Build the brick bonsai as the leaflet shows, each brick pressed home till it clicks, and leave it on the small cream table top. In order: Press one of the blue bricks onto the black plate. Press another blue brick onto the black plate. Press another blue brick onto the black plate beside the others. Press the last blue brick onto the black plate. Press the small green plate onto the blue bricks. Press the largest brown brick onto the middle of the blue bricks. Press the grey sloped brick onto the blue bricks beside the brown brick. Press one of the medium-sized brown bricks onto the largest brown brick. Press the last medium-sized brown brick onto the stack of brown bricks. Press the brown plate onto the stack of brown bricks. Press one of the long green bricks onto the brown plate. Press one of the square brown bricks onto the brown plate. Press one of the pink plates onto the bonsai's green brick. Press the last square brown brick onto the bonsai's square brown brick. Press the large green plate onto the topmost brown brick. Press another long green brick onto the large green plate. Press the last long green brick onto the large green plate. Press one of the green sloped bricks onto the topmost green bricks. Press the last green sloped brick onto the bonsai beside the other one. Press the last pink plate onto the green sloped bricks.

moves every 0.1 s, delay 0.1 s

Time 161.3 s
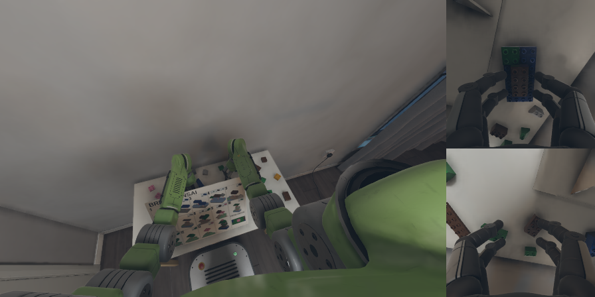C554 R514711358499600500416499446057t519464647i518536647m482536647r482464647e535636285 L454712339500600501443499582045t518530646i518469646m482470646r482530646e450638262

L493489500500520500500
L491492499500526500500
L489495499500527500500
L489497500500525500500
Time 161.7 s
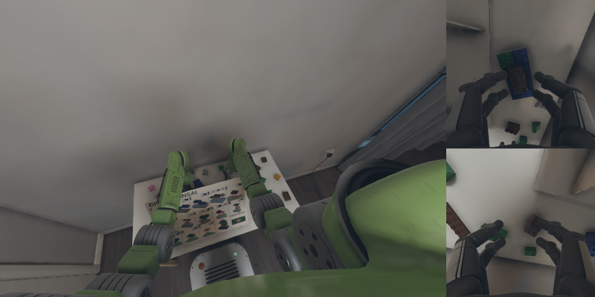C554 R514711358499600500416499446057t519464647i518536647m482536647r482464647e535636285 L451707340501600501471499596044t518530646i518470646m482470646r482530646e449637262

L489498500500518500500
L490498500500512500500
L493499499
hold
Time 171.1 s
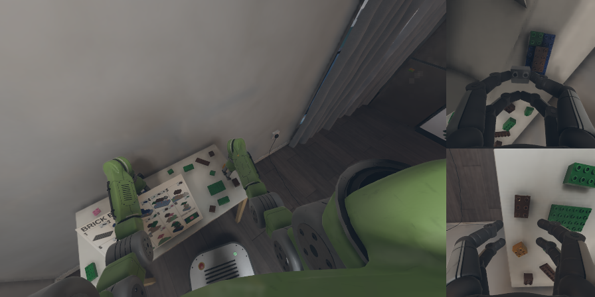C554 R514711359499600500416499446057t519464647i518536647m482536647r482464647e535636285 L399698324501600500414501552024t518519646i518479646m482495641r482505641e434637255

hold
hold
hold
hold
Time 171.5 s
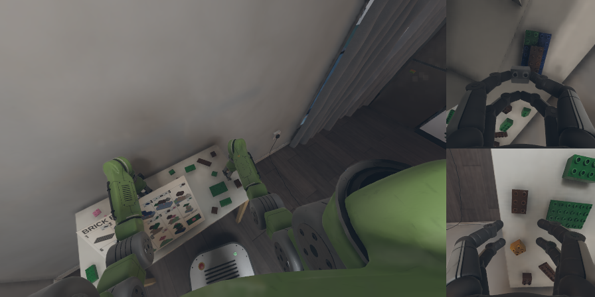C554 R514711358499600500416499446057t519464647i518536647m482536647r482464647e535637285 L400697324500600500414500552024t518519646i518479646m482495641r482505641e434637255

hold
hold
R503498493500501500500 L496502506
R509496485500502500500 L494503512500501500500
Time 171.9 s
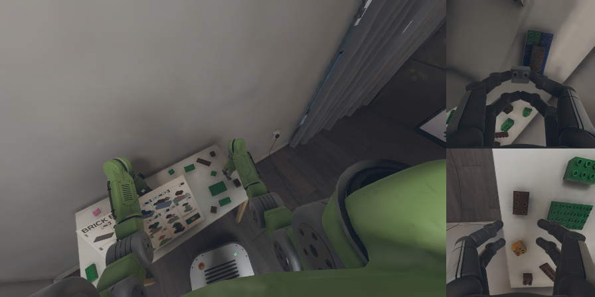C554 R515711358499600500416499446057t519464647i518536647m482536647r482464647e536637283 L400698324501600500414501552024t518519646i518479646m482495641r482505641e434637255

R512496480500504499500 L490508522500504500500
R512496480500506499500 L487514528499506500500
R509500484500506499500 L489518525500506500500
R506503490500504499500 L493520516500505500500
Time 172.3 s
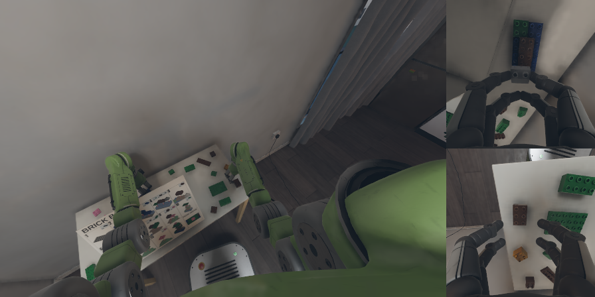C554 R519710351500600500412500452057t519464647i518536647m482536647r482464647e538638276 L394703335501600498418502557024t518519646i518479646m482495641r482505641e428632268

R503503494500502500500 L497517507
R502503496 L499512502
L500507499
R501500499 L500503499
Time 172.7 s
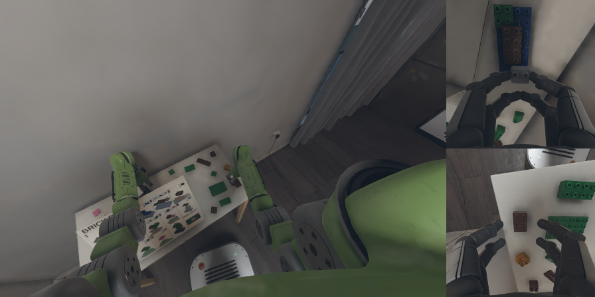C554 R520711348500600500411500455057t519464647i518536647m482536647r482464647e539639273 L393710337501600498420502560024t518519646i518479646m482495641r482505641e427631271

L501502499
L501501499
hold
hold
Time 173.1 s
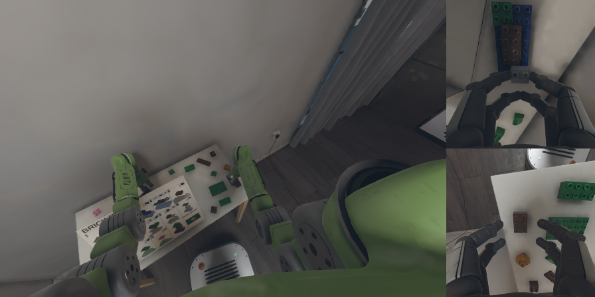C554 R520711349500600500411500455057t519464647i518536647m482536647r482464647e538639274 L393711337501600498420502560024t518519646i518479646m482495641r482505641e426631271

hold
hold
R501499498 L501499498
L501499498
Lt501471486i499543475m500524485
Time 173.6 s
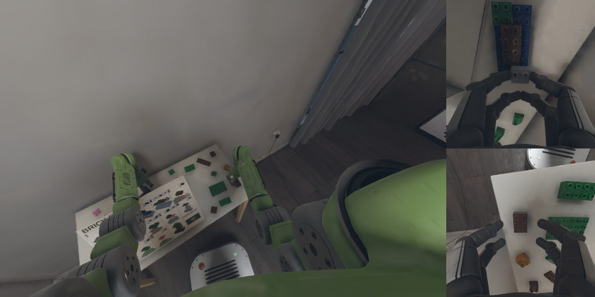C554 R520711349500600500411500455057t519464647i518536647m482536647r482464647e539639274 L393711337501600498420502560024t518519646i518479646m482495641r482505641e427631271

hold
hold
hold
hold
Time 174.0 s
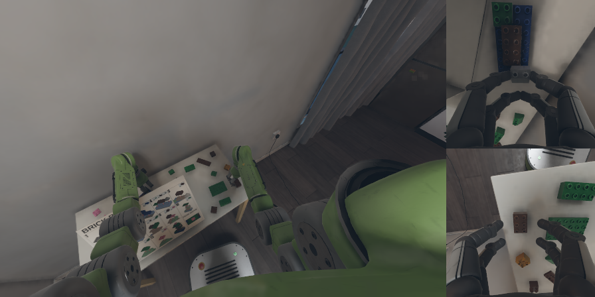C554 R520711349500600500411500455057t519464647i518536647m482536647r482464647e539639274 L393711337501600498420502560024t519520646i518479646m482495641r482505641e427631271

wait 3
L501500499501501500500
L503501500502502500500
L503502500502502500500
L502503500
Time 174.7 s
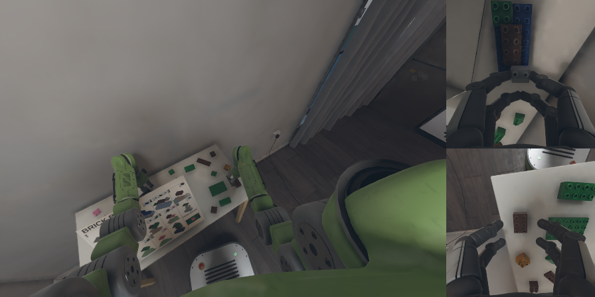C554 R520711349500600500411500455057t519464647i518536647m482536647r482464647e539639274 L394712337501600500421501561024t519520646i518479646m482495641r482505641e427632270

L501505499501501500500
L500505499
L499504499
L499504499
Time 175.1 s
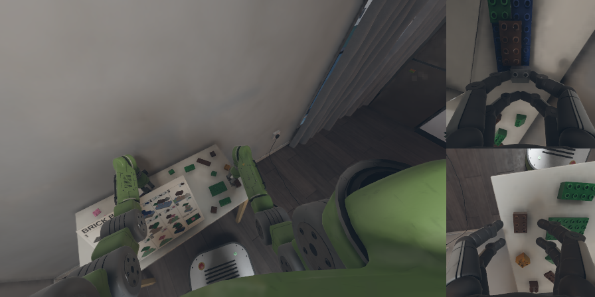C554 R520711349500600500411500455057t519464647i518536647m482536647r482464647e539639274 L394714337501600501422500562024t519520646i518479646m482495641r482505641e427632270

L500505498
L501505498
L501504499
L501505498
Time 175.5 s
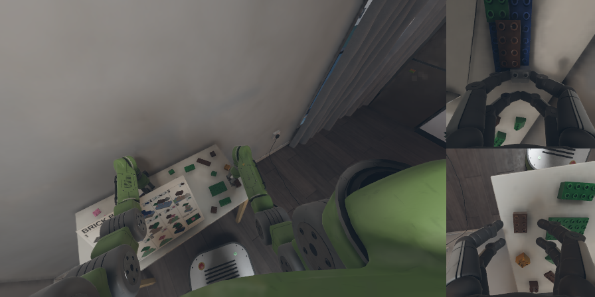C554 R520711349500600500411500455057t519464647i518536647m482536647r482464647e539639274 L394716337501600501421500562024t519519646i518479646m482495641r482505641e427632270

L502506497
L502508497
L502510496
L503511496
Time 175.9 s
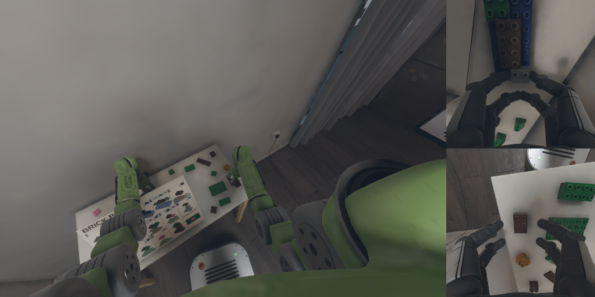C554 R520711349500600500411500455057t519464647i518536647m482536647r482464647e538639275 L393717338500600501422499562024t519520646i518479646m482495641r482505641e426632271

L503512495
L503513494t499470485i500542477
L503515493
L504518493
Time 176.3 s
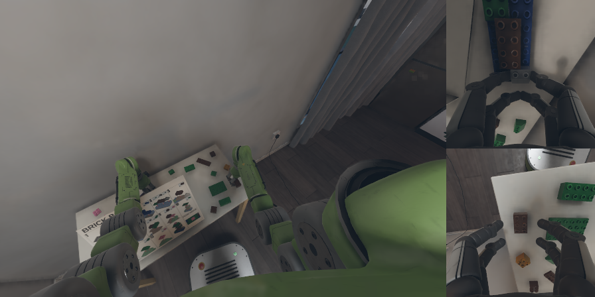C554 R520711349500600500411500455057t519464647i518536647m482536647r482464647e538639275 L393717338499600501421499562024t519520646i518479645m482495641r482505641e426632272

L504520493
L499500500500500500500
L499500500
hold
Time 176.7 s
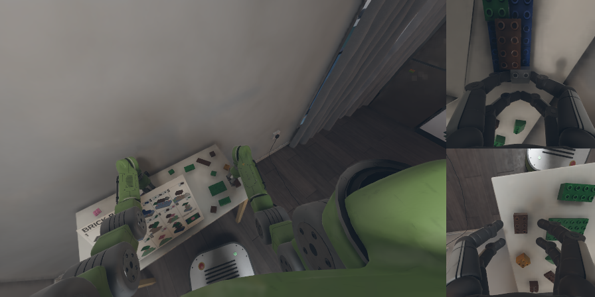C554 R520711349500600500411500455057t519464647i518536647m482536647r482464647e538639275 L393717338498600501421498562024t519519645i518479645m482495641r482505641e426632272

hold
hold
hold
hold
